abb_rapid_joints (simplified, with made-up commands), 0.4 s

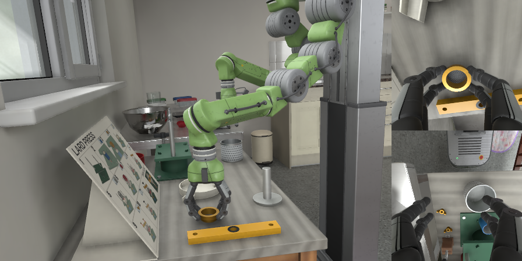R joints -12 -49 76 86 118 150 40, 353 -138 153, 0 0 -100, 0 100 0, 100, tips 18 -58 146, 18 58 147, -18 58 147, -18 -58 147. L joints 27 16 37 34 147 106 109, 533 427 24, 0 0 -100, -98 19 0, 37, tips 19 26 146, 18 -27 146, -18 -27 146, -18 27 146. Torso joints 753. Base. Camera 610 1153 399, -8 -98 -21, -99 10 -7
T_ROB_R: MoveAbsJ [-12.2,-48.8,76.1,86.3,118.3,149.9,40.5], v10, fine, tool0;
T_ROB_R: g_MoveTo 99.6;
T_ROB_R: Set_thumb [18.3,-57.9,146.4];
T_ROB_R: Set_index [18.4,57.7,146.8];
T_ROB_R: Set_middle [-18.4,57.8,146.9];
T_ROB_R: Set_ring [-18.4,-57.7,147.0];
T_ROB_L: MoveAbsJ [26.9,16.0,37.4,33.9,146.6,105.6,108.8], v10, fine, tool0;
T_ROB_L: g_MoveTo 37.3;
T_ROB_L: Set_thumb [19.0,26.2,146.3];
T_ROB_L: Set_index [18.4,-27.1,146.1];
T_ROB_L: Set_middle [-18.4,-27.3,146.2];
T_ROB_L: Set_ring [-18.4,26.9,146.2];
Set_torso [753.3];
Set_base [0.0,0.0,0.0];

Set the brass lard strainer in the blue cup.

T_ROB_R: Set_thumb [18.3,-58.0,146.4];
T_ROB_R: Set_index [18.4,58.1,146.7];
T_ROB_R: Set_middle [-18.4,58.2,146.8];
T_ROB_R: Set_ring [-18.4,-58.0,146.9];
T_ROB_L: MoveAbsJ [20.4,3.8,49.9,40.7,141.6,115.5,98.4], v200, fine, tool0;
T_ROB_L: g_MoveTo 22.7;
T_ROB_L: Set_thumb [18.5,9.8,141.2];
T_ROB_L: Set_index [18.4,-4.1,138.1];
T_ROB_L: Set_middle [-18.4,-3.5,138.1];
T_ROB_L: Set_ring [-18.4,4.3,138.9];
Set_base [-0.1,0.0,0.0];
